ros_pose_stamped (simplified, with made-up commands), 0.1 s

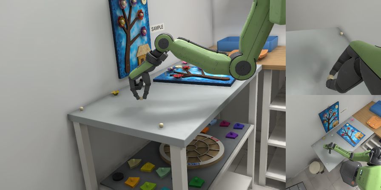R 558 -136 42, 0 0 -100, 100 7 0, 3, tips 15 33 124, 16 58 126, 6 44 71, -10 41 62. Base. Camera 363 838 379, 18 -93 -32, -98 -15 -10
pose: {position: {x: 0.5578, y: -0.1361, z: 0.0420}, orientation: {x: 0.683, y: 0.730, z: -0.002, w: 0.002}}
gripper: {position: 0.0027}
thumb: {thumb_x: 0.0148, thumb_y: 0.0330, thumb_z: 0.1245}
index: {index_x: 0.0157, index_y: 0.0579, index_z: 0.1258}
middle: {middle_x: 0.0063, middle_y: 0.0436, middle_z: 0.0709}
ring: {ring_x: -0.0100, ring_y: 0.0412, ring_z: 0.0624}
base: {forward: 0.0000, left: 0.0000, turn_left: 0.000}

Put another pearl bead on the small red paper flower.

pose: {position: {x: 0.5851, y: -0.1628, z: 0.0609}, orientation: {x: 0.714, y: 0.700, z: -0.006, w: 0.001}}
gripper: {position: 0.0000}
thumb: {thumb_x: 0.0149, thumb_y: 0.0369, thumb_z: 0.1245}
index: {index_x: 0.0160, index_y: 0.0549, index_z: 0.1257}
middle: {middle_x: 0.0062, middle_y: 0.0433, middle_z: 0.0713}
